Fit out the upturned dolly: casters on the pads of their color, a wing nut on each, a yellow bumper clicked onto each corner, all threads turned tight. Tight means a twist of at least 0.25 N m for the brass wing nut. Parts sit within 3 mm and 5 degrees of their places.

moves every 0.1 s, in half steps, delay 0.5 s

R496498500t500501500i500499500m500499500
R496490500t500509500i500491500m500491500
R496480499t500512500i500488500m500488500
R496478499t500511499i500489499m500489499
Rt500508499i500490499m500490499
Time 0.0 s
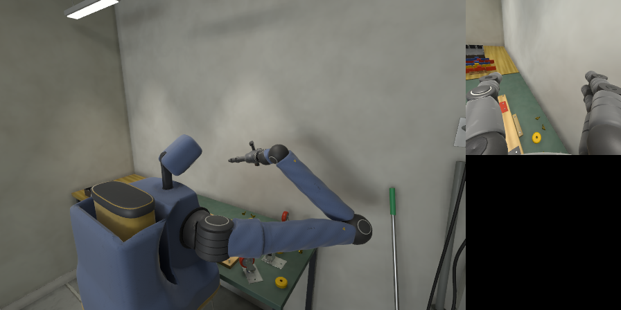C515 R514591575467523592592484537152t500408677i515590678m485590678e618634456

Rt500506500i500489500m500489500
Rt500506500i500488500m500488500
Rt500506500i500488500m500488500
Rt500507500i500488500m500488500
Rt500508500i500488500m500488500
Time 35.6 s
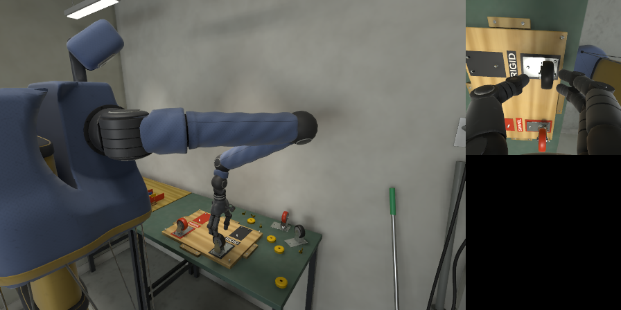C515 R484667513503600506441506420055t500460676i515538678m485538678e557528451

R609500523539518487500e498544354
R617500524528518493500e499528382
R624498529518516502500e493510421
R623500531510516508500e498498454
R624498535496516516500e502480501
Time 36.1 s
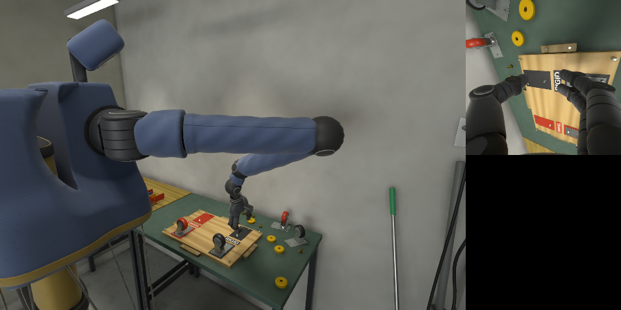C515 R514665521522588543434546440056t500460676i515539678m485539678e563535414

R623498537478518524500
R621494536465518530500
R621496536457520531500
R612500533455518528500e496478644
R598506530459516525500e489492652
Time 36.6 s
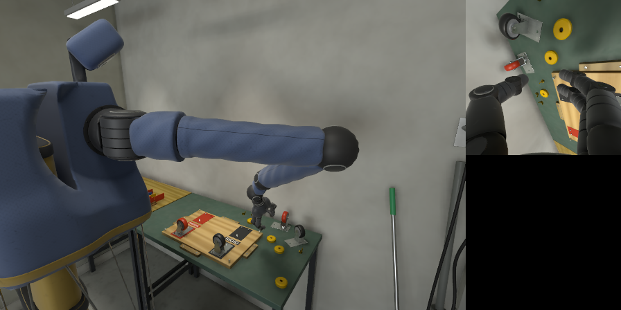C515 R546666529526583549424549457056t500460676i515539678m485539678e562536400

R589514524463516520500e479506654
R575532521472512513500
R561548518482508508500
R536540507490504503500
R510516502
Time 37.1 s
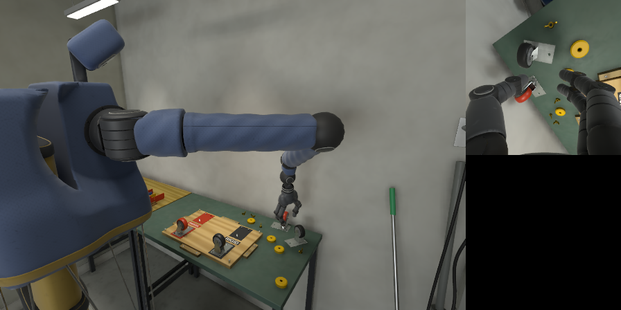C515 R576667537507599515410512459056t500460676i515539678m485539678e562529429

hold
hold
hold
hold
hold
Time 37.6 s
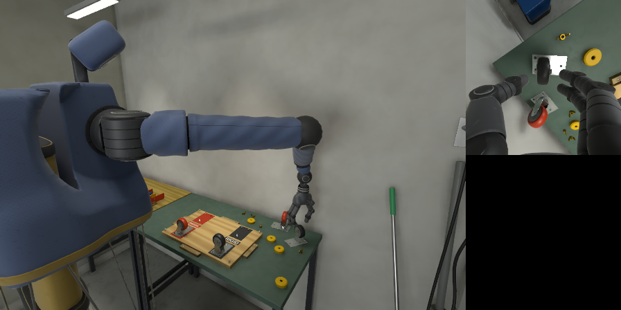C515 R590676541499600500407499464056t500460676i515539678m485539678e557535450

R499498497
hold
hold
hold
R497526503498498499500
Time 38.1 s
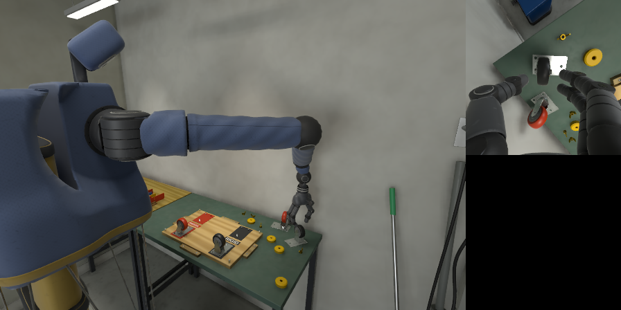C515 R589676541500600500407500464056t500460676i515539678m485539678e557535450

R497558503
R495576502
R497570501t500503500i500496500m500496500
R496558499t500504500
R496546499i500496500m500496500
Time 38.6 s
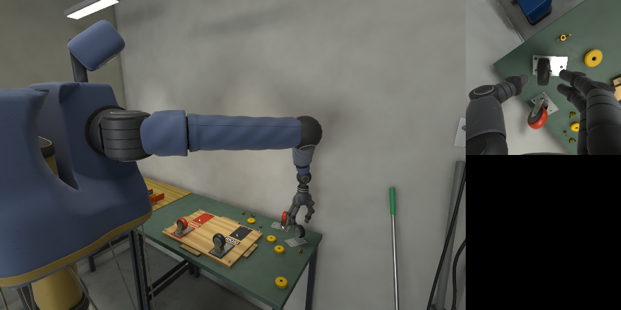C515 R590677540500600500407500464056t500460676i515539678m485539678e557536451

R496534499t500504500i500496500m500496500
R498522499t500502500i500498500m500498500
R496510499t500512497i500491498m500491498
Rt500503500i500498500m500498500e494506511
Rt500511497i500491498m500491498
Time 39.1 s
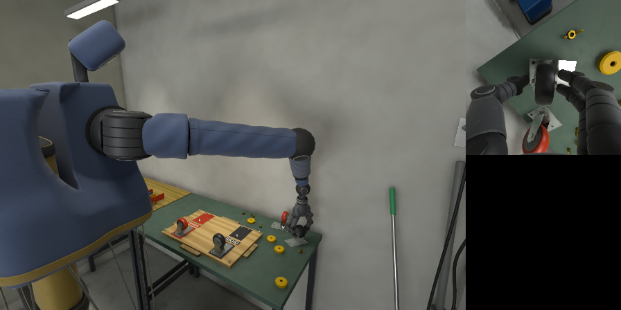C515 R590694541499600499407499463050t500463676i515536678m485536678e554546456

Rt500500501i500500501m500500501
Rt500511497i500491498m500491498
Rt500521492i500483495m500483495
Rt500526489i500479493m500479493
Rt500527489i500478493m500478493
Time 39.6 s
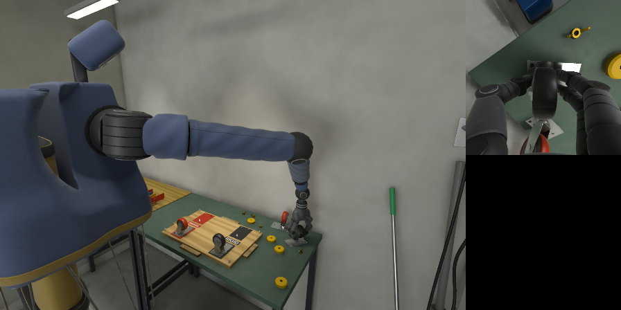C515 R589699541500600500407500463035t500472675i515529677m485529677e553550458

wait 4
R496494499
hold
hold
hold
R498478499
R498456499
R498430499
R491414501503498499500
R466416506513494494500
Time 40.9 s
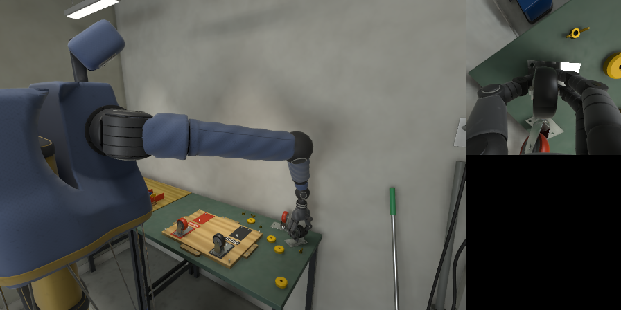C515 R589699541500600499407500463030t500474675i515527677m485527677e553549457

R437432509524492487500e526458412
R418456508535488479500
R410474512545482472500
R404490511550478467500
R399494514553478466500
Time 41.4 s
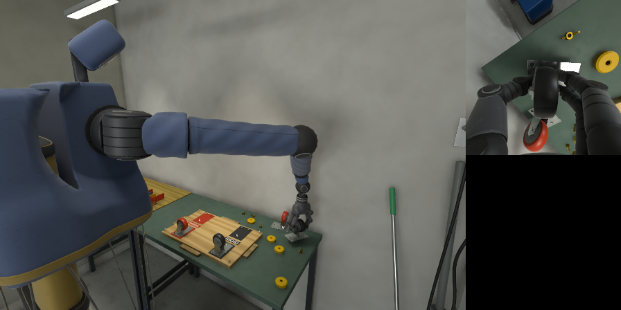C515 R589685541501600501407502462030t500474674i515527677m485527677e557539448

R389498517542478468500e501542434
R380498520525478473500e497534486
R373498528502476482500e496516541
R374498528483476494500e493494583
R384500530464478506500e487478623
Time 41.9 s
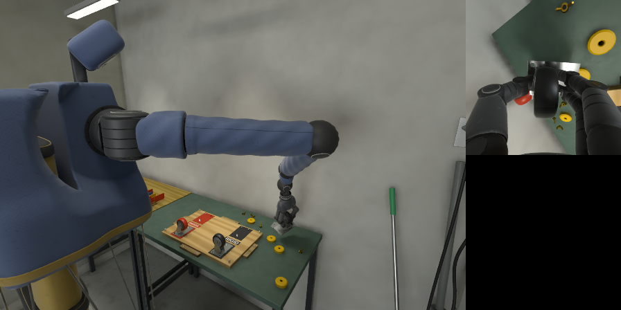C515 R567677545521590538418537456030t500475674i515527677m485527677e562539419

R400500527450480514500
R412504525442482519500t500525490i500477492m500477492e467500646
R414510524438480524500e458544636
R418526519444484524500e452580619
R428544516459488519500e451576603
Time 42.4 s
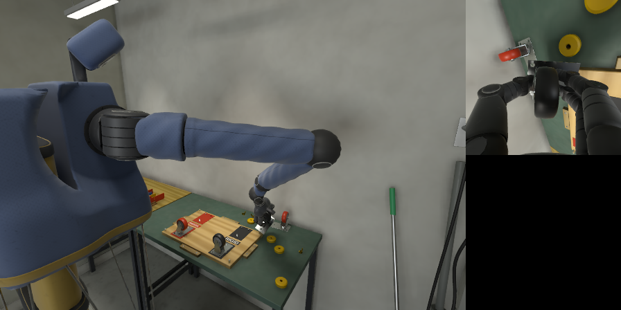C515 R540676550526582551434554447030t500475674i515527677m485527677e562542425

R450546509474494512500
R473524503
R492502499
hold
hold
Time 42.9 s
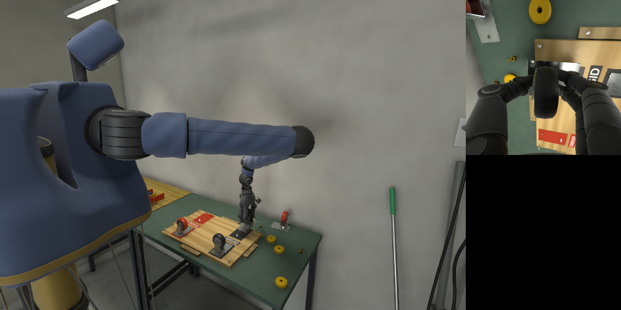C515 R514682556503600507442508419030t500475675i515527677m485527677e551550463

hold
hold
R497498501
hold
R498496499
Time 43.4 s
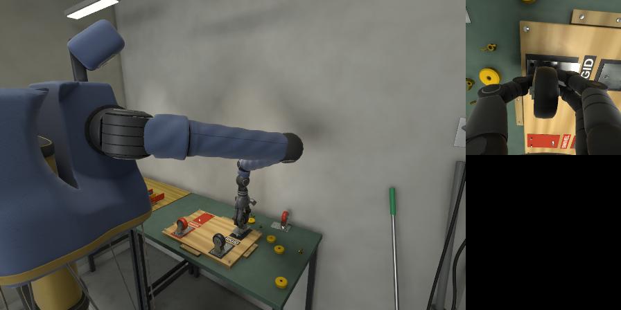C515 R509687556500600499444500417030t500474675i515527677m485527677e548553468

hold
hold
R497502501
R497510503
R495514502
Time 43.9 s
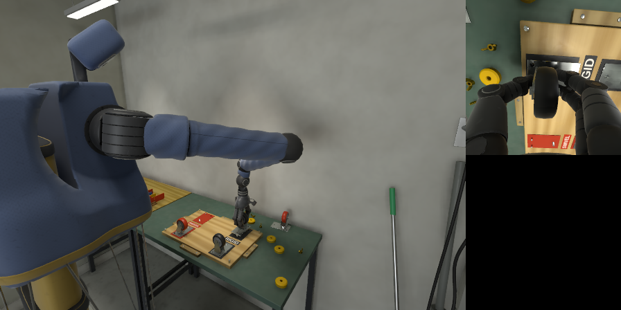C515 R509687557500600499444499417030t500474675i515527677m485527677e548553468

R496514500
R498512499
R499510497
R499508497
R496506499
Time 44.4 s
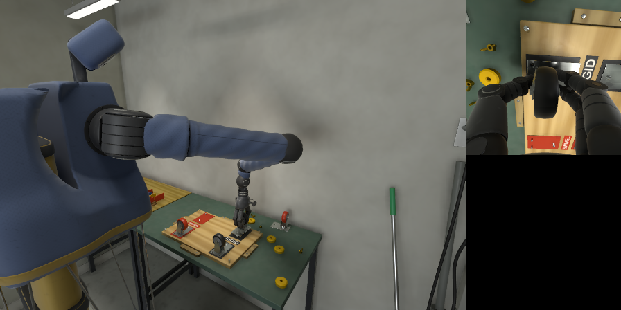C515 R509689557500600499444499417030t500474675i515527677m485527677e547554469

hold
hold
hold
Rt500513496i500488497m500488497
R498496499t500499500i500499500m500499500
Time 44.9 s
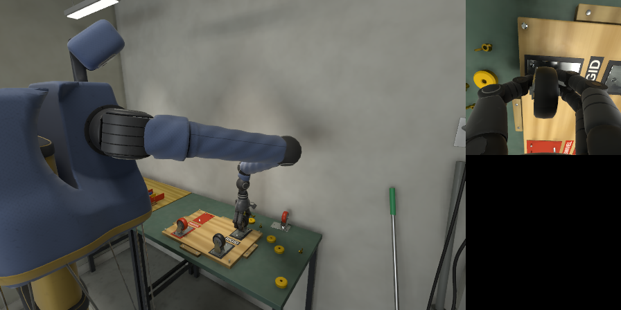C515 R510693557500600499444499417030t500474675i515527677m485527677e547557469

Rt500499500i500501500m500501500
R498496499t500498500i500503500m500503500
Rt500498500i500504500m500504500
R498488499t500492500i500508500m500508500
R496452500t500491501i500507500m500507500
R497414501t500495501i500503500m500503500
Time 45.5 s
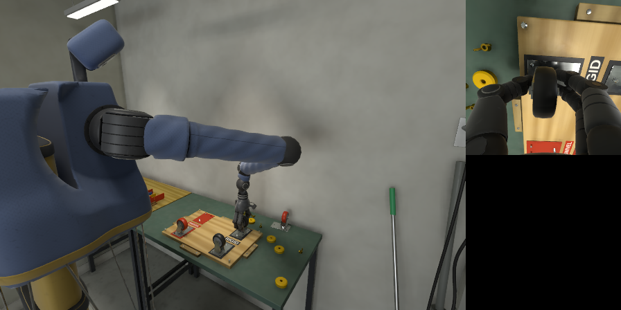C515 R509693557500600499444499417033t500472675i515528678m485528678e547556469

R504388501503502499500t500495501i500504500m500504500
R511382504508506496500e521436472
R531406507524520492500e532452435
R551440512538532489500
R560468510549538488500t500499500
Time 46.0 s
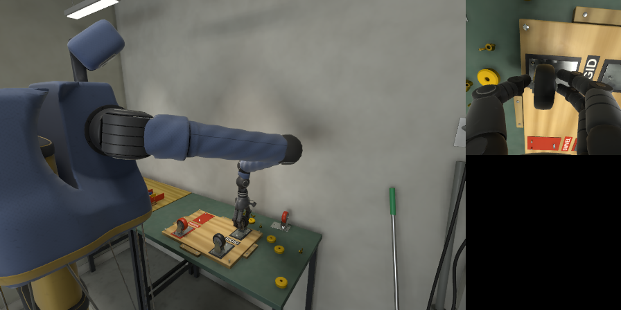C515 R509684557500600500444500417050t500463676i515536678m485536678e549552468

R562476512553540490500
R560490511555540495500
R563492515556540499500
R573494516550544508500
R584494520542546518500e500542413
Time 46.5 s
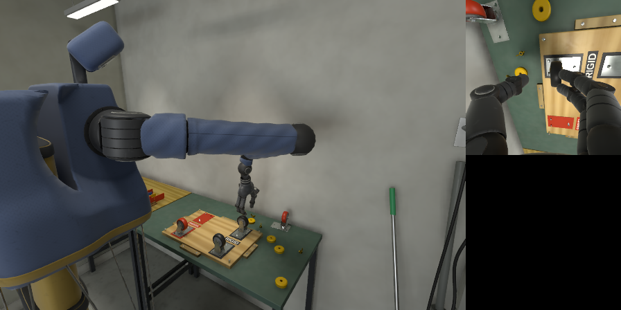C515 R520664560510597523429523433056t500460677i515539678m485539678e557543449

R591498525529550526500e498528452
R592500528513550533500e498512493
R585506529494546538500
R579504527477542538500
R569506526465542538500
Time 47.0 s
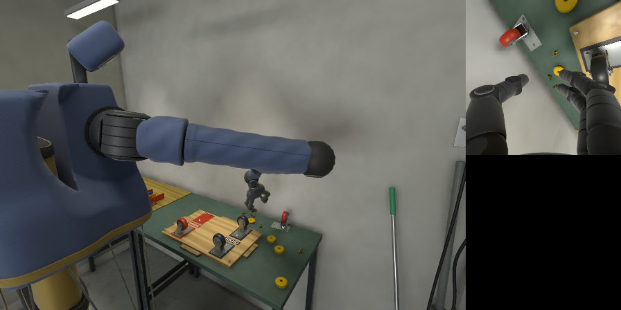C515 R538661566522581555410539479056t500460677i515539678m485539678e560553422

R562508523460542534500
R554512520460538528500
R547516517459534523500e453492655
R539528515463530518500e444484663
R535546515467526513500e430498660
